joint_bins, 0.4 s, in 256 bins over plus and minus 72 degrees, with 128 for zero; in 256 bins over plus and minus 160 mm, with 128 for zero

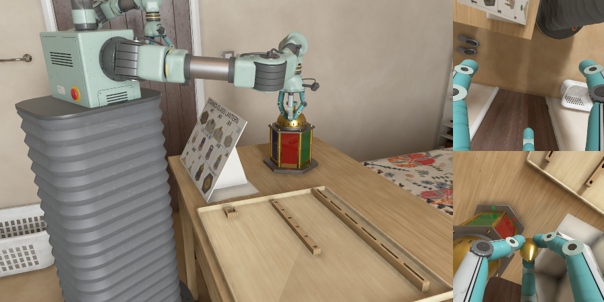R joints 77 57 -69 86 -141 124 13, 521 -413 1025, -1 0 -100, -87 50 1, 13, tips 0 -14 145, 13 7 145, -13 7 145. L joints 118 43 -91 114 -106 121 -136, 410 189 1204, 0 0 -100, -98 -22 0, 142, tips 0 82 147, 71 -41 147, -71 -41 147. Torso joints 435. Base. Camera -514 -1110 1371, 67 66 -35, 69 -72 -4

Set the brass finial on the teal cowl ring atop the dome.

143 102 120 91 126 131 117 1 128 128 128 128 128 128 128 128 128 128 128 128 128 128 128 128 255 128 128 128 128 128 128 128 128 128 128 128 128 128
